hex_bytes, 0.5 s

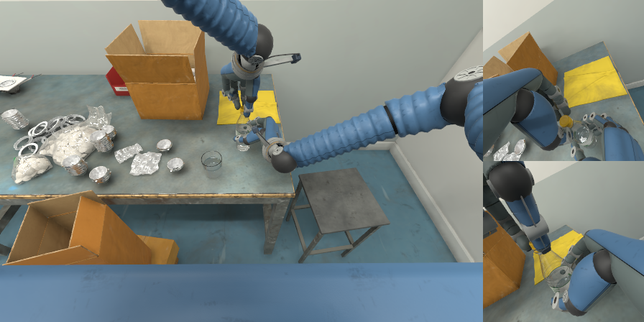R 9 625 681, -68 55 48, 57 -2 82, 52, tips 29 35 198, 38 112 199, 6 114 199, -22 107 194. L 9 486 676, 0 100 0, 36 0 -93, 30, tips 27 -46 198, 42 -102 200, 11 -102 200, -18 -64 107. Camera 712, 0 76 64, 100 0 0

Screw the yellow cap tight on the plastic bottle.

7FC801808800800800C108008008008008008008008008008008008007FD8058067F87F47EDDC88047D47F58028237F780082F7F7800800800
